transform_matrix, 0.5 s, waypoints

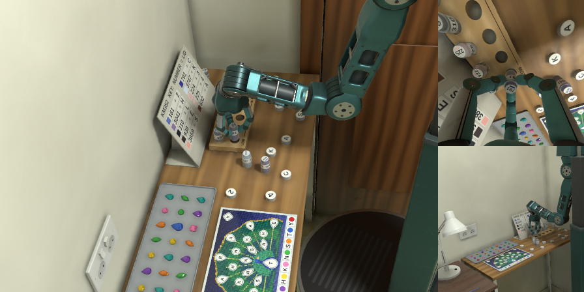R 438 109 74, 0 0 -100, -78 62 0, 21, tips 0 -19 152, 16 9 152, -16 9 152. Base. Camera -205 1067 1258, 40 -55 -74, -86 -51 -9
matrix: -0.620 -0.784 -0.003 0.438 -0.784 0.620 -0.001 0.109 0.003 0.002 -1.000 0.074; gripper: 0.021; thumb: 0.000 -0.019 0.152; index: 0.016 0.009 0.152; middle: -0.016 0.009 0.152
base: 0.000 0.000 0.000

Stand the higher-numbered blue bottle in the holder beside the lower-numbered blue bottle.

matrix: -0.620 -0.785 -0.002 0.438 -0.785 0.620 -0.001 0.110 0.002 0.001 -1.000 0.062; gripper: 0.006; thumb: 0.000 -0.011 0.148; index: 0.005 0.003 0.147; middle: -0.005 0.002 0.146
